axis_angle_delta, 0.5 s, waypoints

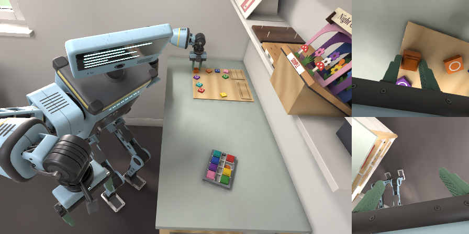R 466 -372 270, 0 0 -100, 0 -100 0, 110. L 89 709 37, 0 0 -100, 74 67 0, 36. Base. Camera 782 -451 856, -42 58 -70, 78 63 5

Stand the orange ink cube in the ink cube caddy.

left position: 0.5 -0.5 1.1; gripper: 0.0
